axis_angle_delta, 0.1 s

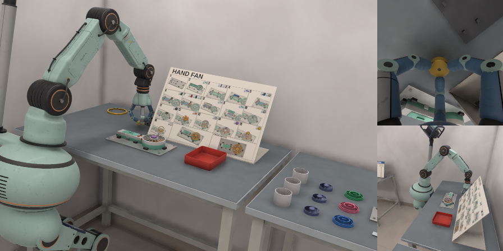R 483 -50 29, 0 0 -100, 17 -99 0, 29, tips 0 -24 133, 19 11 133, -20 11 133. Base. Camera -1097 -1137 646, 84 44 -30, 49 -87 9

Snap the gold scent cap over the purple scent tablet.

position: -1.8 -0.2 0.9; gripper: 1.4; thumb: 0.0 0.2 -0.1; index: -0.3 -0.2 -0.2; middle: 0.3 -0.1 -0.1
base: 0.0 0.0 0.0
